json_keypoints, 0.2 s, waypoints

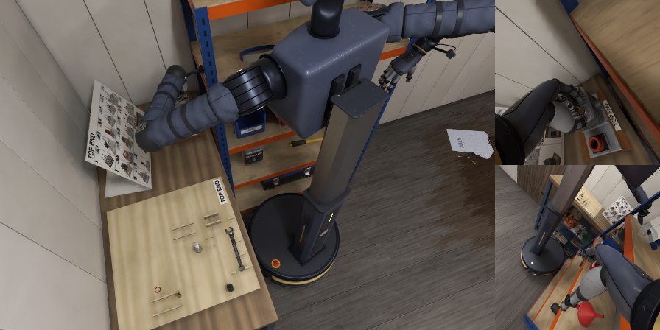R 17 -467 242, 0 0 -100, 13 99 0, 96, tips 15 -12 123, 21 106 124, 4 106 125, -13 107 122, -28 104 102. L 559 225 189, 0 -3 -100, -98 22 -1, 29, tips 15 -24 124, 24 -69 125, 7 -69 125, -10 -40 66, -22 -39 59. Base. Camera -430 560 1135, 47 -30 -83, -59 -81 -4
{"right": {"points": [17.7, -467.3, 362.1, 9.9, -524.4, 241.9, 25.1, -409.4, 242.3], "thumb": [15.0, -12.0, 123.1], "index": [21.1, 105.7, 124.2], "middle": [4.0, 106.2, 125.3], "ring": [-12.5, 106.7, 121.6], "little": [-28.1, 104.4, 102.2]}, "left": {"points": [559.3, 228.2, 309.3, 535.3, 230.1, 189.1, 583.6, 219.4, 189.5], "thumb": [14.9, -24.4, 124.1], "index": [23.7, -68.6, 125.3], "middle": [6.5, -69.0, 124.8], "ring": [-9.9, -40.3, 66.0], "little": [-21.6, -39.3, 59.3]}, "base": [0.0, 0.0, 0.000]}

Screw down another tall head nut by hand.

{"right": {"points": [18.0, -467.1, 362.1, 10.2, -524.2, 241.9, 25.4, -409.2, 242.3], "thumb": [14.9, -11.9, 123.1], "index": [21.1, 105.6, 124.3], "middle": [3.9, 106.2, 125.3], "ring": [-12.6, 106.7, 121.6]}, "left": {"points": [560.0, 228.7, 308.2, 536.3, 230.5, 188.0, 583.9, 220.0, 188.4], "thumb": [14.9, -24.5, 124.1], "index": [23.5, -68.4, 125.3], "middle": [6.6, -69.1, 124.7], "ring": [-10.0, -40.6, 65.4], "little": [-21.2, -39.2, 59.3]}}
